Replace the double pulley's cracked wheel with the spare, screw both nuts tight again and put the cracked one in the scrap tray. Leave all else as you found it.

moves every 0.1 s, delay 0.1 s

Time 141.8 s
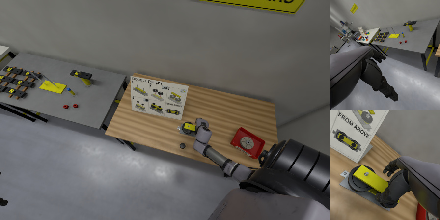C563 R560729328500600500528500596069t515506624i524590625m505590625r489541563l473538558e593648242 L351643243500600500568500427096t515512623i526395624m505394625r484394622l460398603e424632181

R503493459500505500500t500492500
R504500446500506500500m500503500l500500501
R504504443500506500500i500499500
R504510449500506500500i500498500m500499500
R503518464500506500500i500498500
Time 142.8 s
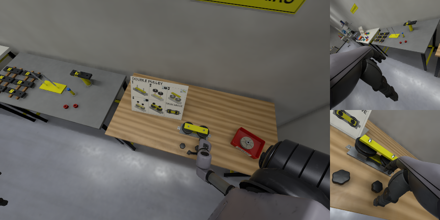C563 R562741297500600501542499591085t515497624i525597625m505597625r489540566l473538559e589644221 L351643243500600500568500427096t515512623i526395624m505394625r484394622l460398603e424632181

hold
hold
hold
R500505500499501500500t500504500i500496500m500497500
R500510500t500507500i499492500m500493500
R499512500500501500500t500510500i499490500m500490500
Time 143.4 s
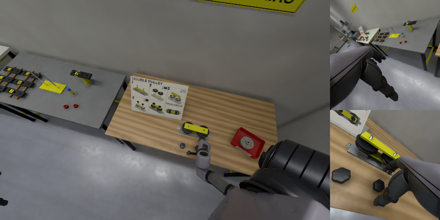C563 R562744297500600500542500591083t515498624i525596625m505596625r489540566l473538559e588645223 L351643243500600500568500427096t515512623i526395624m505394625r484394622l460398603e424632181

R500512500t500511500i499490500m500489500
R500512500t500511500i499490500m500489500
R500510500500501501500t500511500i499490500m500490500
R501506499t500510500i499490500m500490500
R501502500500500500500t500510500i499489500m500489500
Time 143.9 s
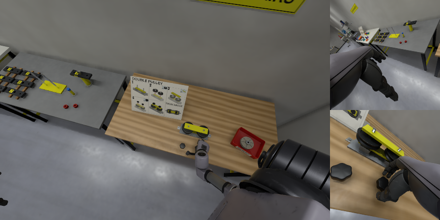C563 R562750297500600500544500590050t515514624i523579625m505580625r489540566l473538559e586647226 L351643243500600500568500427096t515512623i526395624m505394625r484394622l460398603e424632181

Rt500509500i499493500m500490500
Rt500503500i500495500m500495500
Rt501507498i500496499m500497498
Rt502524493i499488497m500489495r500500498l500500498
Rt504539485i498481494m500482492r500500497
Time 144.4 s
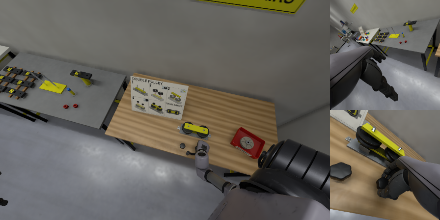C563 R562751297500600500544500590034t515521625i523570626m505570626r489540566l473538559e586647226 L351643243500600500568500427096t515512623i526395624m505394625r484394622l460398603e424632181

R500498500t505542482i498479493m500480492r500500497l500500497
R500490500500498500500t505542482i498477492m500478491r500500497
R500482500500494500500r500500497l500500498
R501480499500485500500r500500497l500500498
R501481500500475500500t506538484i498479493m500479492r500501497l500500498
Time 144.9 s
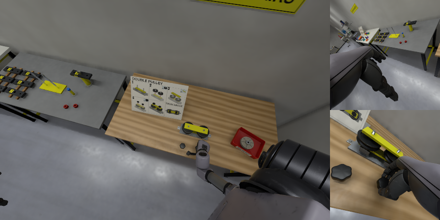C563 R562747297500600500540500591031t514524624i522569625m505570625r489540561l473538556e588646224 L351643243500600500568500427096t515512623i526395624m505394625r484394622l460398603e424632181

R501481500500464500500t505535486i498481494m500481493r500501497l500501498
R501480500500457500500t505533488i499482495m500482494l500501498
R501482500500461500500t505531489i499483495m500483494r500501498l500501498
R501485501500468501500t504529490i499484495m500484494l500501498
R500487501500472501500t504528491i499484496r500501499
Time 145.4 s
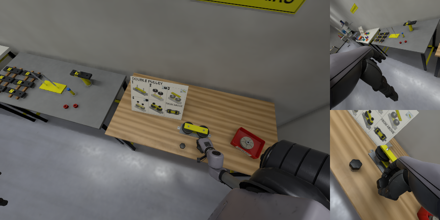C563 R563737297501600500481500598031t515524624i522569625m505570625r488542557l473539552e603638222 L351643243500600500568500427096t515512623i526395624m505394625r484394622l460398603e424632181

R501487501500473500500t503527492i499485496m500485495l500501499
R502489502500474500500
R501490503500473500500
R502491503500473500500i499486496m500486495
R502490503500470500500t504529491i499485496
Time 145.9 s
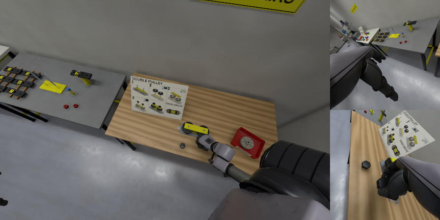C563 R563731298500600500436500577032t515523624i522569625m505570625r488543556l472540551e613634226 L351643243500600500568500427096t515512623i526395624m505394625r484394622l460398603e424632181

R503490506500465500500t504530490m500485494
R503489508499460500500
R504490511499456500500t503531489i499484495
R505491514499451500500t503532489m500484494
R506492518499448500500i499483495
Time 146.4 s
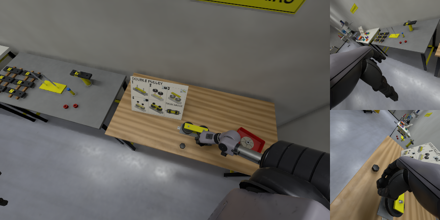C563 R564726301500600501403500522031t515523624i522569625m505569625r488543556l472540551e627626249 L351643243500600500568500427096t515512623i526395624m505394625r484394622l460398603e424632181

R506493520499447500500
R507496521499448500500
R508498522499448499500
R508499523499449499500
R508500524499447498500t504531489i499484495
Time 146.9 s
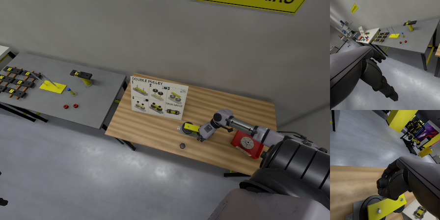C563 R568723311499600501424500435031t514523624i522569625m505569625r488543556l472540551e620629273 L351643243500600500568500427096t515512623i526395624m505394625r484394622l460398603e424632181

R508500524499448498500
R508500523500448498500
R508500520500454498500
R506501517500460497500
R504504512500471497500
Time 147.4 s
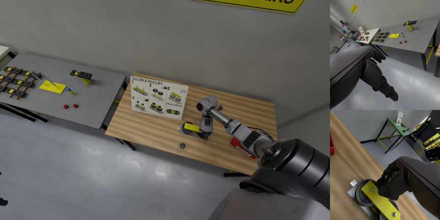C563 R572723323497600500506500400031t515523624i522569625m505569625r488543556l472540551e596642281 L351643243500600500568500427096t515512623i526395624m505394625r484394622l460398603e424632181

R503507507500482498500
R503507504500490498500
hold
hold
hold
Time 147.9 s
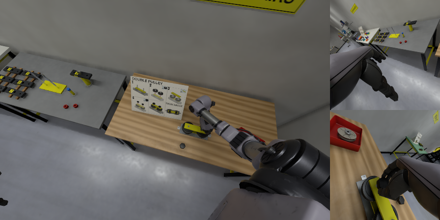C563 R573725327499600499537500407031t515523624i522569625m505569625r488543556l472540551e586646281 L351643243500600500568500427096t515512623i526395624m505394625r484394622l460398603e424632181

hold
R501501499
R502503499
R502505500
R500506500
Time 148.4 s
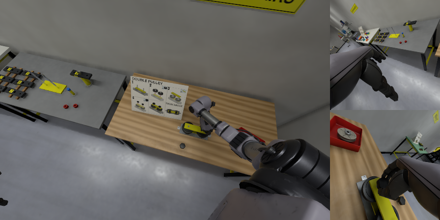C563 R574726326500600500537500407031t515523624i522569625m505569625r488543556l472540551e586646280 L351643243500600500568500427096t515512623i526395624m505394625r484394622l460398603e424632181

R499505500
R499504500501504500500
R500502500501525500500
R500501500500547500500
R500501500500558501500
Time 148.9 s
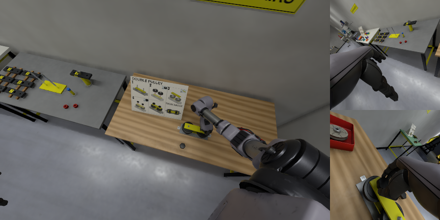C563 R574728326500600500514500401031t515523624i522569625m505570625r488543556l472540551e587645282 L351643243500600500568500427096t515512623i526395624m505394625r484394622l460398603e424632181

R500501499500561501500
R500501499500563501500t505532489i499483495
R499501500500562501500
R499501500501561501500
R500501500501562501500
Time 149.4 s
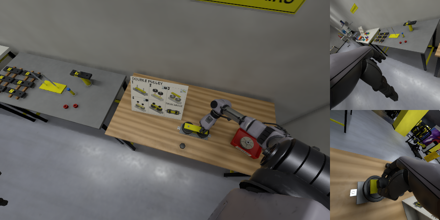C563 R574728326501600500418501443031t516523624i522569625m505569625r488543556l472540551e610634283 L351643243500600500568500427096t515512623i526395624m505394625r484394622l460398603e424632181

R500501499500557501500t503533488
R500501499500553501500
R500501499501548500500
R500501500501541500500
R500501500501536501500
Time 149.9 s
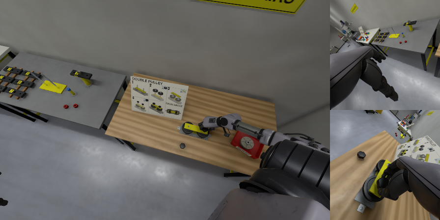C563 R574728326501600499406501533031t515523624i522569625m505569625r488543556l472540551e626625270 L351643243500600500568500427096t515512623i526395624m505394625r484394622l460398603e424632181

R500501500501534501500
R500501500501533500500
R500501500501533499500
R500501499501532500500
R499501499501533500500
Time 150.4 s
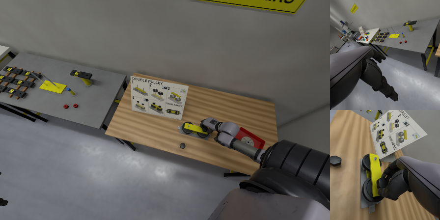C563 R573728326500600499441501581031t515523624i522569625m505569625r488543556l472540551e622632252 L351643243500600500568500427096t515512623i526395624m505394625r484394622l460398603e424632181

R499501499501539500500
R499501500501544500500t504532489
R500501500500548500500
R500501500500555500500
R500501500500560499500
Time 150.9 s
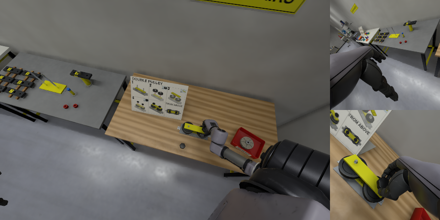C563 R573728326499600500514501599031t515523624i522569625m505570625r488543556l472540551e611639242 L351643243500600500568500427096t515512623i526395624m505394625r484394622l460398603e424632181

R500501500500561499500
R500501500500563499500
R500501500500563499500
R500501500499562500500
R500501500499563500500
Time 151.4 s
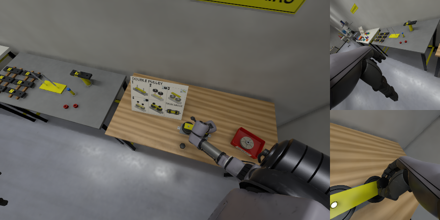C563 R573728327499600501595500532031t515523624i522569625m505570625r488543556l472540551e589650249 L351643243500600500568500427096t515512623i526395624m505394625r484394622l460398603e424632181

R500501500499561500500
R499501500499562500500
R499500500498550500500
R499500500498528500500
hold
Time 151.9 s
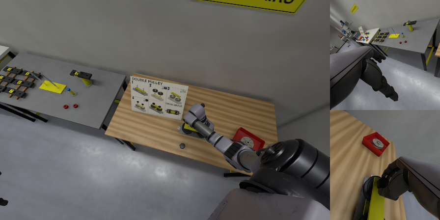C563 R574728326500600500579500439031t514523624i522569625m505570625r488543556l472540551e580650270 L351643243500600500568500427096t515512623i526395624m505394625r484394622l460398603e424632181

hold
hold
Rt502518496i499491498m500491497
R499501500500499500500t500502500i500499500m500499500
R498501500500497500500t500499500i500501500m500501500
R498501500500492500500
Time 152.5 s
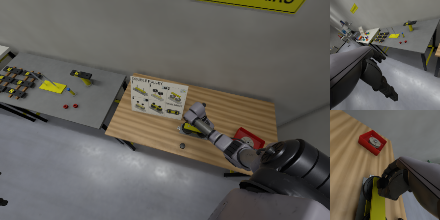C563 R574728326500600500578500437034t515522624i523570625m505571626r488543556l472540551e580650272 L351643243500600500568500427096t515512623i526395624m505394625r484394622l460398603e424632181

R499501499500472500500t500499500i500500499
R499501499501452500500i500500499m500501500
R499501498501442500500t500496500i500503500m500504500
R500500499501440500500t500493500i501507501m500508500r500498504l500499504
R501499499501440500500i501508500m500507499r500497506l501498505
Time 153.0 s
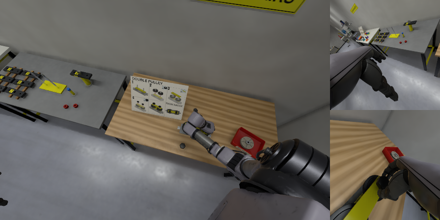C563 R573729326499600500600501503041t515519624i523574625m505575626r488543556l472540551e581652260 L351643243500600500568500427096t515512623i526395624m505394625r484394622l460398603e424632181

R501499498501440500500i500504500m500503500r500498507l501498506
R501500499501440500500t500499500r500500506l500499504
R501500499501440500500i500499500l500500503
R502499499501438500500r500500502l500500502
R502499499500439501500
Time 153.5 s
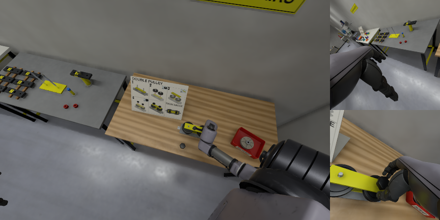C563 R573729326501600499544500590051t515514624i523580625m505580626r489540565l473538559e599646242 L351643243500600500568500427096t515512623i526395624m505394625r484394622l460398603e424632181

R501499500500446501500
R501499500501453501500
R501500499500457501500
R502500500500463501500
R501499502500466501500
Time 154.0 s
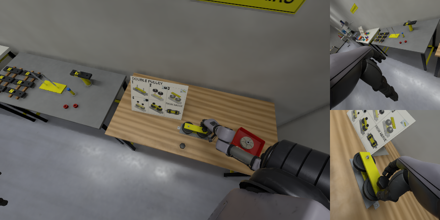C563 R574729325501600500457501590050t515514624i523579625m505580626r489540566l473538559e617635245 L351643243500600500568500427096t515512623i526395624m505394625r484394622l460398603e424632181

R502499501500469501500
R501500501500469500500
R501500500499468500500
R500500500499467500500
R500499501499467500500
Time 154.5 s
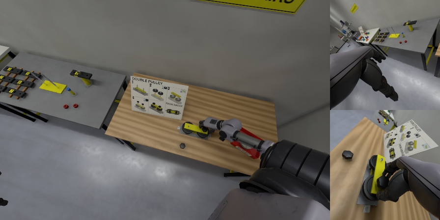C563 R574729326500600501414500552050t515514624i523579625m505580626r489540566l473538559e625628259 L351643243500600500568500427096t515512623i526395624m505394625r484394622l460398603e424632181

R499499500499462500500
R499498501498454500500
R499498502498448500500
R499499502499442500500
R500499500499439500500
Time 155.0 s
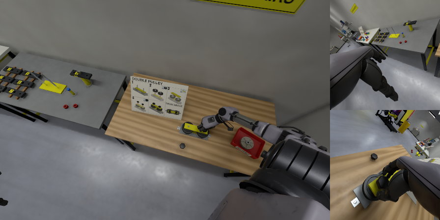C563 R574729326500600501403500475050t515514624i523579625m505580626r489540566l473538559e621627277 L351643243500600500568500427096t515512623i526395624m505394625r484394622l460398603e424632181

R500500500498439499500
R499500500498440498500
R498500500499439498500
R499499500499450498500
R500499500499474498500
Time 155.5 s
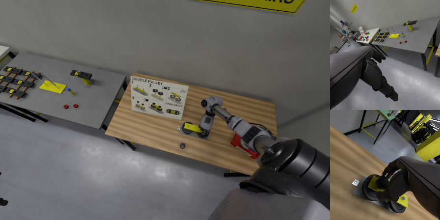C563 R573729326498600501477500403050t515514624i523579625m505580626r489540566l473538559e598640285 L351643243500600500568500427096t515512623i526395624m505394625r484394622l460398603e424632181

hold
hold
hold
Rt500503500i500497500m500496500
Rt500507500i499494500m500493500
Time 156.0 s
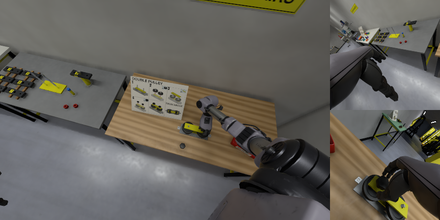C563 R573729327500600500490500401050t515514624i523579625m505579626r489540566l473538559e593642285 L351643243500600500568500427096t515512623i526395624m505394625r484394622l460398603e424632181

R500500500500501500500t500510500i499491500m500490500
R500500500500502500500t500509500i500495500m500494500
R501500500500507500500t500503500i500500501m500498500
R501500501500514500500t501507498i500496499m500495498
R501500500500532500500t503523493i499486497m500487495r500500498l500500498
